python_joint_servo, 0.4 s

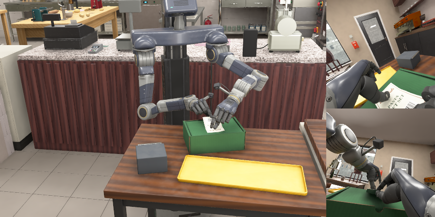R joints -4 17 -41 94 -76 -44 98, 575 30 119, 88 26 -41, 47 -27 84, 0, tips 15 39 124, 17 49 125, 6 45 63, -10 43 56, -22 42 51. L joints 27 71 -71 66 87 -34 -6, 682 14 121, 22 -50 -84, -76 45 -47, 38, tips 16 -11 125, 15 -85 125, 6 -44 75, -10 -40 66, -22 -39 60. Torso joints 468. Base. Camera 2000 -396 775, -91 13 -38, 16 99 -4
right.servo_j([-0.071, 0.296, -0.718, 1.644, -1.332, -0.766, 1.714])
right.gripper.move(0.000)
right.move_thumb(0.015, 0.039, 0.124)
right.move_index(0.017, 0.049, 0.125)
right.move_middle(0.006, 0.045, 0.063)
right.move_ring(-0.010, 0.043, 0.056)
right.move_little(-0.022, 0.042, 0.051)
left.servo_j([0.479, 1.243, -1.244, 1.151, 1.516, -0.588, -0.105])
left.gripper.move(0.038)
left.move_thumb(0.016, -0.011, 0.125)
left.move_index(0.015, -0.085, 0.125)
left.move_middle(0.006, -0.044, 0.075)
left.move_ring(-0.010, -0.040, 0.066)
left.move_little(-0.022, -0.039, 0.060)
torso.move(0.468)
base.move(0.000, 0.000, 0.000)

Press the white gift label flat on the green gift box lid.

right.servo_j([-0.071, 0.299, -0.717, 1.644, -1.325, -0.764, 1.710])
right.move_thumb(0.019, 0.048, 0.121)
right.move_index(0.018, 0.042, 0.122)
right.move_ring(-0.011, 0.043, 0.056)
right.move_little(-0.021, 0.042, 0.051)
left.servo_j([0.469, 1.228, -1.244, 1.133, 1.523, -0.581, -0.131])
left.gripper.move(0.043)
left.move_thumb(0.014, -0.006, 0.124)
left.move_little(-0.021, -0.039, 0.059)
base.move(0.000, 0.000, -0.001)
